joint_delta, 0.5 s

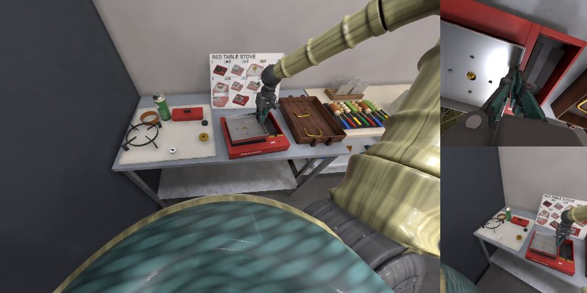R joints 146 41 6 114 -56 -47 34, 633 -413 110, -5 2 -100, -12 -99 -1, 3. Torso joints 614. Head -17 53. Camera 122 -24 654, 58 -18 -80, -30 -95 0

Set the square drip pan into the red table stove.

R486501501497502511496498
